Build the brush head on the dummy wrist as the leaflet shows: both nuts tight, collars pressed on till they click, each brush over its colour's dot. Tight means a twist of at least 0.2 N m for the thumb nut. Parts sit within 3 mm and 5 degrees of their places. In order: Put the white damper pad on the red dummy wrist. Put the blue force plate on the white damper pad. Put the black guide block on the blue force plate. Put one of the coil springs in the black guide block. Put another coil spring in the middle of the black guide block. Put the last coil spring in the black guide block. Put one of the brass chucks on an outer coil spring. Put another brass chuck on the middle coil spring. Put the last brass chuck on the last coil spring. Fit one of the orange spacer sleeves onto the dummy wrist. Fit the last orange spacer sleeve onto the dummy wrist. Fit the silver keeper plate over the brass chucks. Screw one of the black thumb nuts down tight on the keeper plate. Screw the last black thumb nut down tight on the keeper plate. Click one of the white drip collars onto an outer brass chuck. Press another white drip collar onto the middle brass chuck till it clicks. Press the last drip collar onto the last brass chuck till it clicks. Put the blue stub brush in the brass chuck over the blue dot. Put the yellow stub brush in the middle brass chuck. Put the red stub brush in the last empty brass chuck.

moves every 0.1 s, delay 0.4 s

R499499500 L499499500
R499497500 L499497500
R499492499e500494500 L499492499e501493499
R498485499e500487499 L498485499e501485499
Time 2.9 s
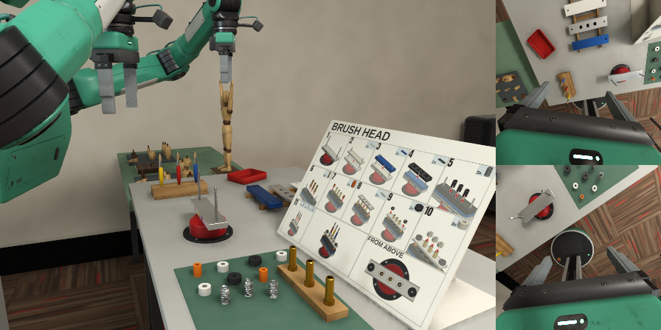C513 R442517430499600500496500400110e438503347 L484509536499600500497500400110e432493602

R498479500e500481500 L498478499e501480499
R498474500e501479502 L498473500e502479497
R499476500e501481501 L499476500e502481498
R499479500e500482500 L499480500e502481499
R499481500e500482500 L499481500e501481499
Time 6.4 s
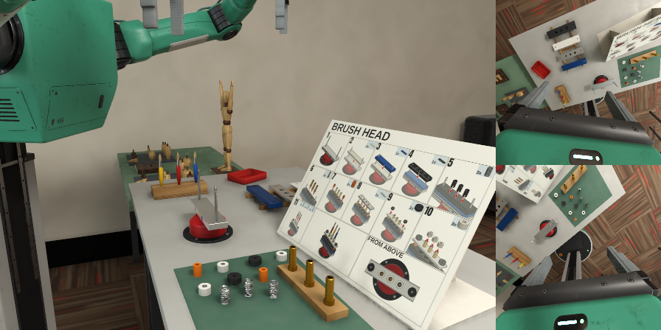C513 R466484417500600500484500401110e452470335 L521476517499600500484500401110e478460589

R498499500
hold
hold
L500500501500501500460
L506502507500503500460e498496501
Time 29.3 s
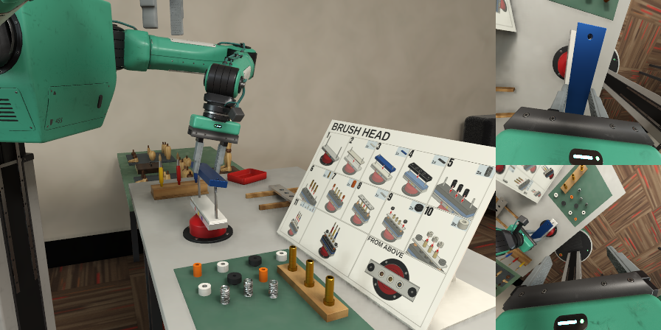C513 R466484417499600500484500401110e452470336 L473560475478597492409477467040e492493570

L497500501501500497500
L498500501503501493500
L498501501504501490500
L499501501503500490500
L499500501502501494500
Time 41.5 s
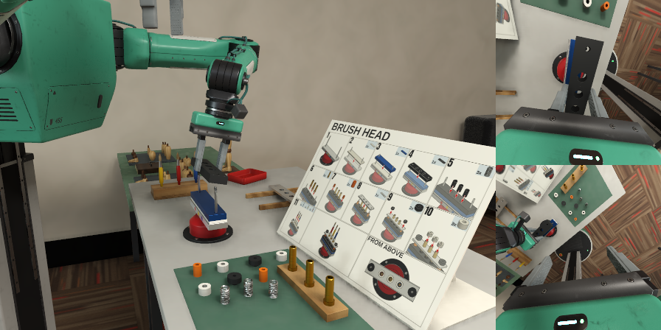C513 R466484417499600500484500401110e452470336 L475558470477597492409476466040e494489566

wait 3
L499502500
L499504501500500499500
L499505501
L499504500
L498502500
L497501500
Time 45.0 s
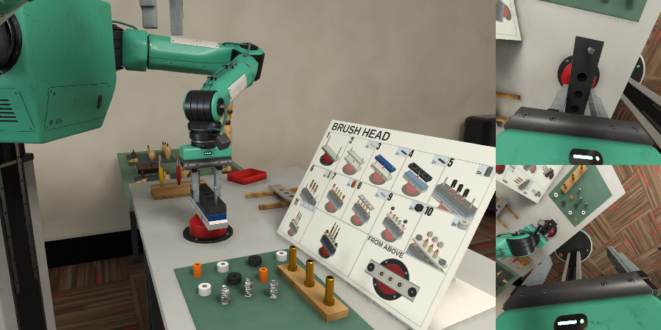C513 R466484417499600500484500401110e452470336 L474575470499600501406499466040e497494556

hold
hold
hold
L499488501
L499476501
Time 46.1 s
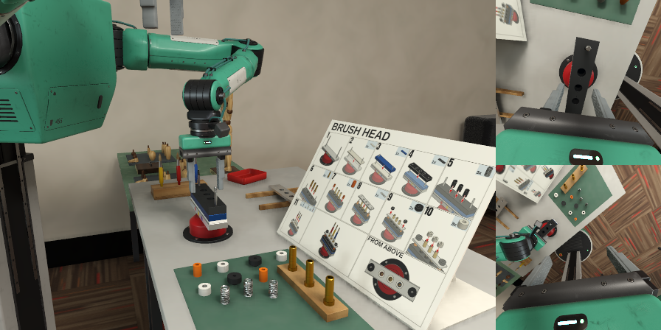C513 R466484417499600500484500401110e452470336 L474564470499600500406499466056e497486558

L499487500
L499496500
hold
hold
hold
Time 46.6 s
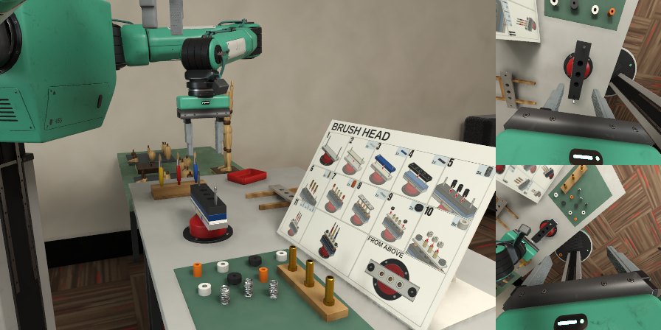C513 R466484417499600500484500401110e452470335 L474546470499600500406499466056e496477559

B500494501
B499483504
B497470508
B496459510
B496449512
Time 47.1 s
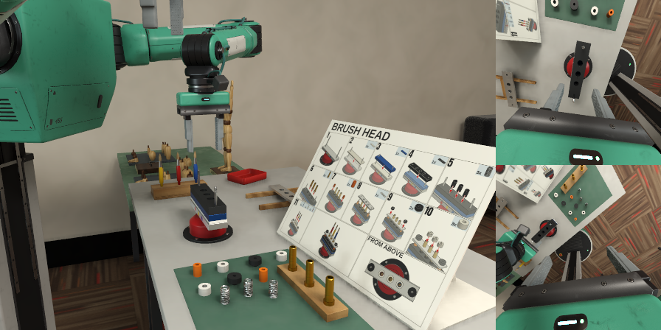C513 R466484417499600500484500401110e452470335 L474545470499600500406499466056e496476559

B496442514
B495438516
B495436516
B495436516
B496438515
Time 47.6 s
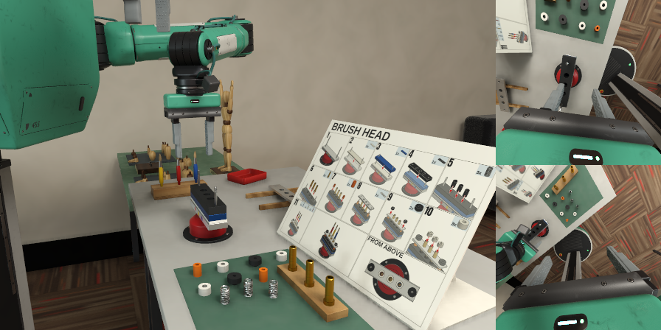C513 R463484400499600500488500401110e452470321 L469545454499600500407499463056e490476545

B496444513
B496452511
B497462510
B498473507
B499485504
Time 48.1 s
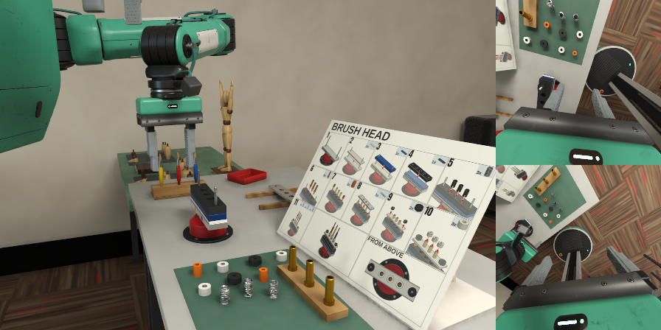C513 R460484372499600500493500400110e454470293 L463545426499600500410499457056e478476519

hold
hold
hold
hold
hold
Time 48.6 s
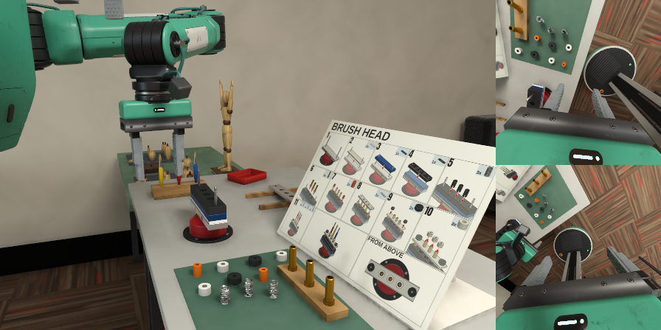C513 R460484359499600500496500400110e455470278 L460545414499600500411499455056e472476505

hold
hold
hold
L507498496500501500474
L516499489
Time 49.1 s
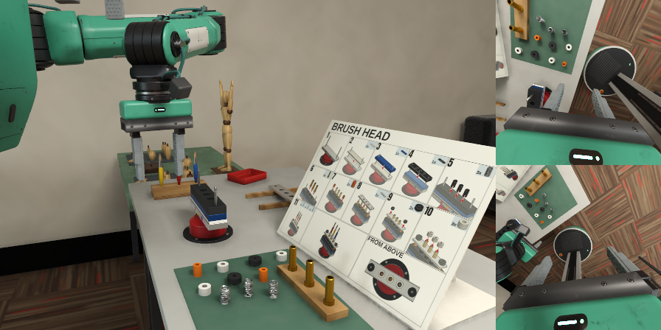C513 R460484360499600500496500400110e455470277 L460545414499600500411499455056e472476505

L527508482500502500500
L534520479500503500500
L536528478500503499500
L535532478500503499500
L531536480500504499500e507518476
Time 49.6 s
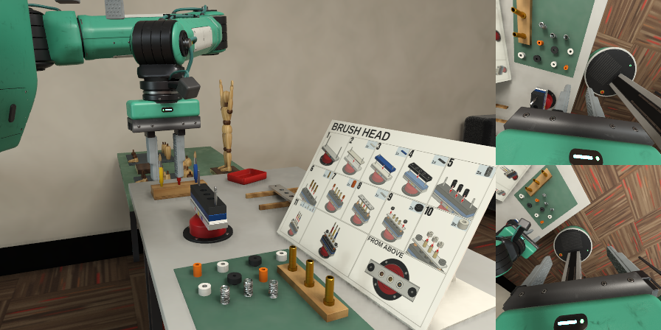C513 R459484360499600500496500400110e455470278 L467546410499600500410499457030e474477501

L527540483499504499500
L520543488499503499500
L514545492500503499500
L507537496
L502526498499501499500
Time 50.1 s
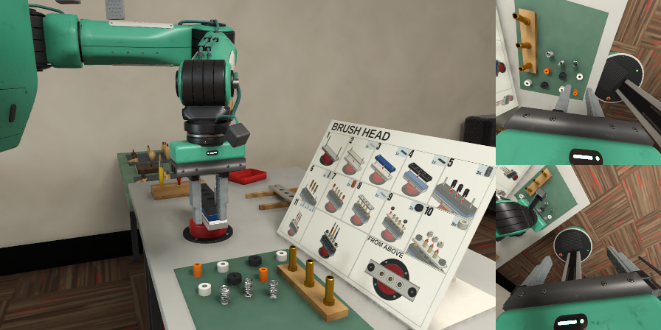C513 R460484360499600500496500400110e455470278 L486564399499600500407499463030e478487489

L500513500499501499500
L499505501
hold
L499500500
hold
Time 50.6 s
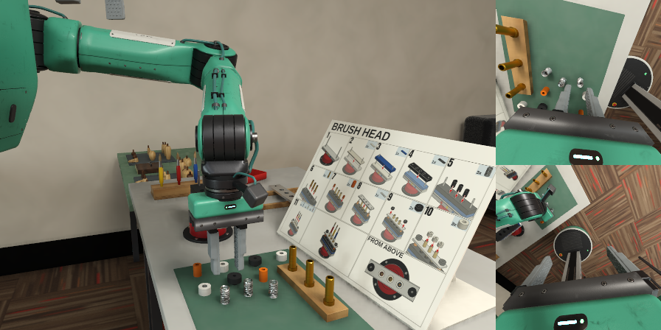C513 R460484360499600500496500400110e455470278 L490581396500600500406500466030e478497484

hold
L499499501
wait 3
L496509501
L494519502500500501500e499509497
L495520502
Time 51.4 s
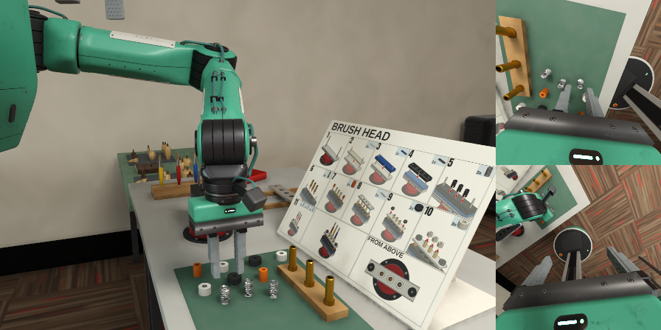C513 R460484360499600500496500400110e455470278 L490582396500600500406500466030e478498484

L498514501
L499508500
hold
hold
L499499501500500500470
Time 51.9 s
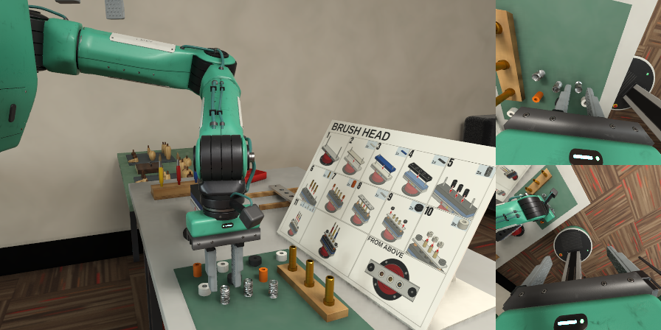C513 R460484360499600500496500400110e455470278 L488590397499600500406499466030e478502483

hold
hold
L499499501
hold
hold
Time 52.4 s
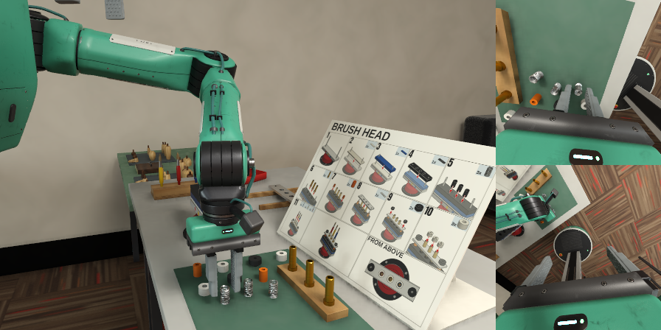C513 R460484360499600500496500400110e455470278 L488590397499600500406499466015e478502483

L498487502499500500500
L495475506498500499500
L486469517498500499500
L477469528497500499500
L471475535496500499500e489483544
L468480539496500499500
L467485541497500499500
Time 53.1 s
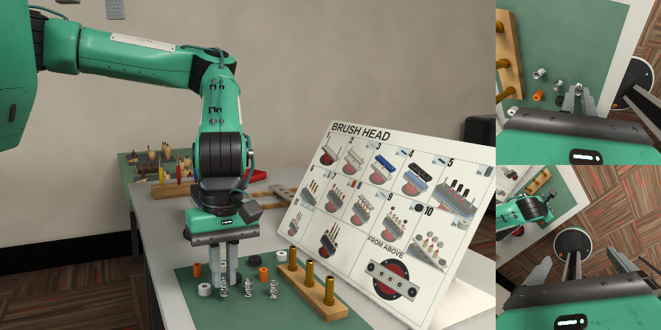C513 R460484360499600500496500400110e455470278 L488586398500600499406499466014e478500486

L468486544497500499500
L473487546496500499500
L479487548496500499500
L486486551497500499500e457489556
L493486552497500499500e451486554
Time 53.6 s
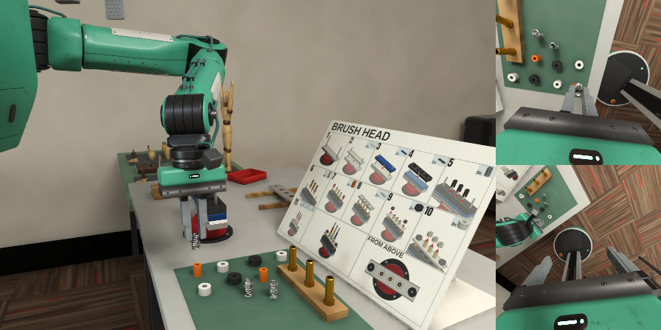C513 R460484360499600500496500400110e455470278 L471572418503600492406500466014e467492514

L500486552497500499500e446489550
L506487551497500499500e444491544
L510488550497500499500e445492537
L513489550496500499500
L514493549496500499500
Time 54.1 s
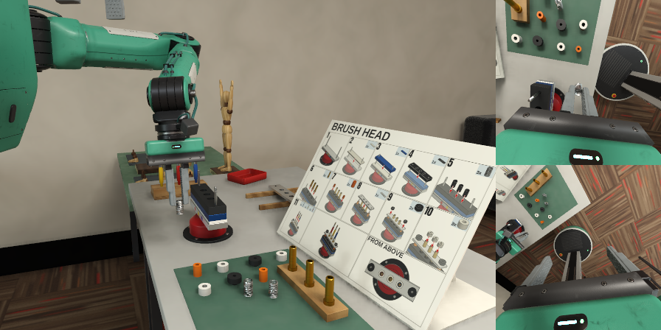C513 R460484360499600500496500400110e455470278 L463565444505599484406499466014e442486543

L514497546497500499500
L510506532
L505512517499500499500
L502510505
hold
